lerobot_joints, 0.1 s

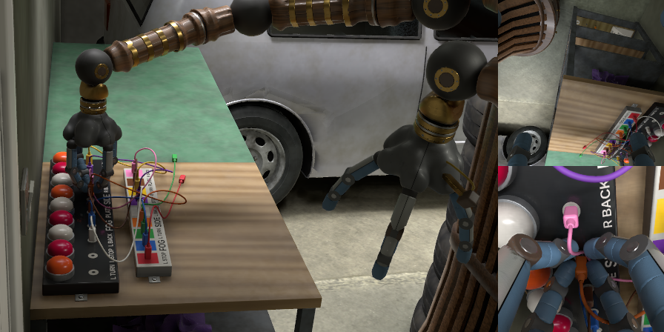R joints 36 78 -99 59 87 -74 -101, 844 -314 61, 1 6 -100, -57 82 4, 17, tips 0 -18 180, 18 0 179, 0 19 179, -19 0 179. L joints 99 97 -84 143 -75 78 102, 394 368 322, 5 -20 -98, 53 83 -15, 195, tips 0 110 179, 110 0 179, 0 -110 179, -110 0 179. Torso joints 452. Base. Camera 892 1336 885, -23 -88 -42, -97 21 10
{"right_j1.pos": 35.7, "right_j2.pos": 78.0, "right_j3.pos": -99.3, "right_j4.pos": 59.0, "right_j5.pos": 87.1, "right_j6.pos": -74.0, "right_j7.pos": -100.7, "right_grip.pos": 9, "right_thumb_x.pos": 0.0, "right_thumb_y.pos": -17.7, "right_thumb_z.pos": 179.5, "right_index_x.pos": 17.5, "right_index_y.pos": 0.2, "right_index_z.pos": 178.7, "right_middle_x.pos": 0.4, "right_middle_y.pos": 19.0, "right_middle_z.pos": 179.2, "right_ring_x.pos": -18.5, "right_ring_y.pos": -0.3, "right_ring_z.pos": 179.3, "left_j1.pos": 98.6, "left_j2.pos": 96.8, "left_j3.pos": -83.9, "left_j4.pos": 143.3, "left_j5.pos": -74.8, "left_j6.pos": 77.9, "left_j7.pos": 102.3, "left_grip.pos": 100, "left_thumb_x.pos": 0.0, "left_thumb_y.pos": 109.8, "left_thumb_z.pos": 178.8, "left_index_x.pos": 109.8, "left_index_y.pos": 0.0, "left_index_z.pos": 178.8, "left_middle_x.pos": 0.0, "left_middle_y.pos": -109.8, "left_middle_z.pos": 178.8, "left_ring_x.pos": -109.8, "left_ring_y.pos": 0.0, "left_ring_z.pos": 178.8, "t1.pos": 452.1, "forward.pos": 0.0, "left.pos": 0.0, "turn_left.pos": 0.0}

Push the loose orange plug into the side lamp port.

{"right_j1.pos": 35.3, "right_j2.pos": 77.9, "right_j3.pos": -99.3, "right_j4.pos": 58.4, "right_j5.pos": 87.0, "right_j6.pos": -74.0, "right_j7.pos": -100.8, "right_grip.pos": 1, "right_thumb_x.pos": 0.0, "right_thumb_y.pos": -17.6, "right_thumb_z.pos": 178.6, "right_index_x.pos": 17.2, "right_index_y.pos": 0.0, "right_index_z.pos": 178.5, "right_middle_x.pos": -11.6, "right_middle_y.pos": 1.0, "right_middle_z.pos": 168.3, "right_ring_x.pos": 0.1, "right_ring_y.pos": 10.8, "right_ring_z.pos": 168.2, "left_j1.pos": 98.6, "left_j2.pos": 96.8, "left_j3.pos": -83.9, "left_j4.pos": 143.2, "left_j5.pos": -74.8, "left_j6.pos": 77.9, "left_j7.pos": 102.3, "left_grip.pos": 100, "left_thumb_x.pos": 0.0, "left_thumb_y.pos": 109.8, "left_thumb_z.pos": 178.8, "left_index_x.pos": 109.9, "left_index_y.pos": 0.0, "left_index_z.pos": 178.8, "left_middle_x.pos": 0.0, "left_middle_y.pos": -109.9, "left_middle_z.pos": 178.8, "left_ring_x.pos": -109.8, "left_ring_y.pos": 0.0, "left_ring_z.pos": 178.8, "t1.pos": 452.0, "forward.pos": 0.2, "left.pos": 0.0, "turn_left.pos": 0.0}
